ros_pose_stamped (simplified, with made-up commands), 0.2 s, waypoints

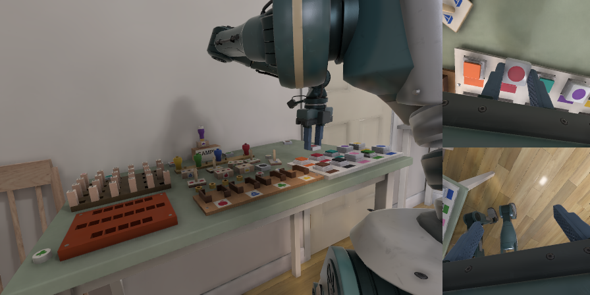R 384 -271 235, 0 0 -100, 0 -100 0, 110. L 370 183 54, 6 6 -100, 72 -70 0, 36. Base. Camera -361 210 211, 91 37 -20, 36 -93 -10
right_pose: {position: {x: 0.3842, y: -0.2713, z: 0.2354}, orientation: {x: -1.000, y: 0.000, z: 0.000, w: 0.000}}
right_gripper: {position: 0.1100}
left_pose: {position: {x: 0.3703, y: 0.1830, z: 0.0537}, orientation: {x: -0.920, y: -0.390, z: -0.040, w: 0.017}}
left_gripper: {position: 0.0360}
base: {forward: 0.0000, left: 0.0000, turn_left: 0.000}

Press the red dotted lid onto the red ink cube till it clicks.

right_pose: {position: {x: 0.3840, y: -0.2713, z: 0.2358}, orientation: {x: -1.000, y: 0.000, z: 0.000, w: 0.000}}
left_pose: {position: {x: 0.3519, y: 0.1694, z: 0.0457}, orientation: {x: -0.921, y: -0.387, z: -0.040, w: 0.015}}
left_gripper: {position: 0.0260}
base: {forward: 0.0003, left: 0.0003, turn_left: -0.001}
